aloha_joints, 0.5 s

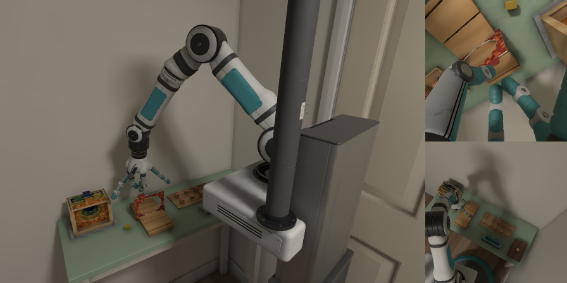R joints -24 36 108 -9 29 40, 563 208 169, 15 -2 -99, 98 -15 15, 13, tips 0 -15 147, 112 -37 129, 9 12 147, -9 12 147, -112 -37 130. Torso joints 793. Camera -306 628 711, 68 -65 -34, -68 -73 2
[-0.426, 0.629, 1.881, -0.156, 0.504, 0.705, 0.09, 0.000, -0.015, 0.147, 0.112, -0.037, 0.129, 0.009, 0.012, 0.147, -0.009, 0.012, 0.147, -0.112, -0.037, 0.130, 0.793]

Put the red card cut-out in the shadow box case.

[-0.422, 0.653, 1.884, -0.167, 0.480, 0.713, 0.09, 0.000, -0.015, 0.146, 0.112, -0.036, 0.129, 0.010, 0.012, 0.147, -0.009, 0.012, 0.147, -0.113, -0.037, 0.129, 0.793]
